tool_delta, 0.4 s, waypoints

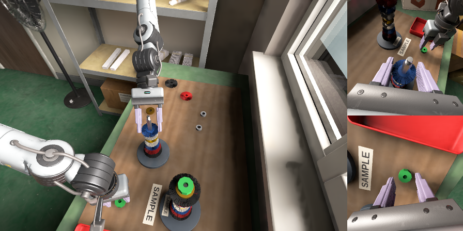R -156 560 133, 0 100 0, -97 0 -24, 45. L -65 432 306, 6 64 -76, -100 0 -8, 52. Base. Camera 615, 2 77 64, 100 -2 0

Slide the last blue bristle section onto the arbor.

R500500500 L498500501500500500513 B500500500
